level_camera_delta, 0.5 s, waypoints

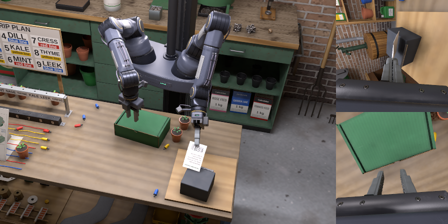R -122 1182 1345, 3 100 6, 81 1 -59, 35. L 166 1171 1177, -5 55 -83, 20 82 53, 0. Base. Camera 2160, 2 65 76, 100 -4 0

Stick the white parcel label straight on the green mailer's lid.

R500500500 L397494663495500502499 B500500500
